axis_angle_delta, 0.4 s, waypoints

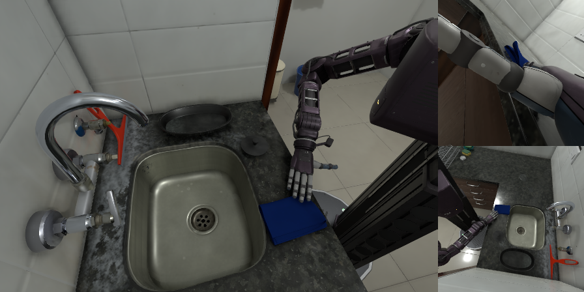R 202 215 807, -12 38 -92, -28 87 39, 81, tips 102 1 26, 22 120 82, 4 128 86, -14 120 83, -31 103 73. Camera 224 648 1395, 36 -56 -75, -84 -54 0

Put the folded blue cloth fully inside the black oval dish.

position: 0.9 -1.1 -0.2; rotation: -0.48 0.03 -0.88 1.2; thumb: 0.0 0.0 0.0; index: -0.1 -0.2 0.2; middle: -0.1 -0.3 0.2; ring: 0.0 -0.2 0.2; little: 0.0 0.0 -0.1
